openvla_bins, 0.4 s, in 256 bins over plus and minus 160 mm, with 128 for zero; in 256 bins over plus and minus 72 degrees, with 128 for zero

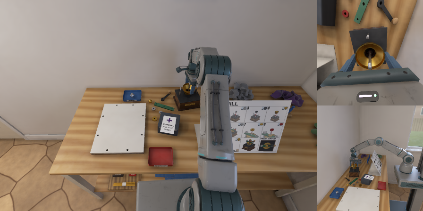R 198 -116 977, -1 66 75, -21 -74 64, 83. Base. Head -3 49. Camera 800, 0 -66 -75

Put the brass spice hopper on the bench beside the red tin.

128 99 94 128 128 128 170 128 128 128 128 128
